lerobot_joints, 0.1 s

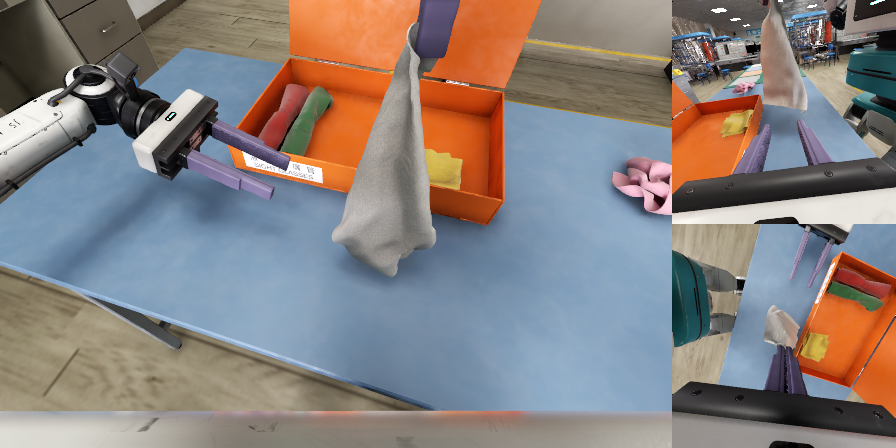R joints 147 17 -117 86 -39 91 -29, 407 -76 343, 4 -2 -100, 100 -8 4, 2. L joints 61 45 -65 76 -39 80 -88, 462 91 129, -28 -91 -31, -96 29 0, 49. Torso joints 302. Base. Head 0 55. Camera 142 0 461, 57 0 -82, 0 -100 0
{"right_j1.pos": 147.4, "right_j2.pos": 16.6, "right_j3.pos": -116.9, "right_j4.pos": 86.0, "right_j5.pos": -38.9, "right_j6.pos": 91.5, "right_j7.pos": -28.9, "right_grip.pos": 1, "left_j1.pos": 61.4, "left_j2.pos": 44.8, "left_j3.pos": -65.1, "left_j4.pos": 76.4, "left_j5.pos": -38.5, "left_j6.pos": 79.8, "left_j7.pos": -87.5, "left_grip.pos": 38, "t1.pos": 302.5, "forward.pos": 0.0, "left.pos": 0.0, "turn_left.pos": 0.0, "pan.pos": 0.0, "tilt.pos": 55.0}

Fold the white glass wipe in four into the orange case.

{"right_j1.pos": 146.8, "right_j2.pos": 10.2, "right_j3.pos": -117.2, "right_j4.pos": 81.0, "right_j5.pos": -40.2, "right_j6.pos": 97.6, "right_j7.pos": -30.7, "right_grip.pos": 0, "left_j1.pos": 61.4, "left_j2.pos": 44.7, "left_j3.pos": -65.1, "left_j4.pos": 76.4, "left_j5.pos": -38.5, "left_j6.pos": 79.8, "left_j7.pos": -87.6, "left_grip.pos": 38, "t1.pos": 302.5, "forward.pos": 0.0, "left.pos": 0.0, "turn_left.pos": 0.0, "pan.pos": 0.0, "tilt.pos": 54.9}
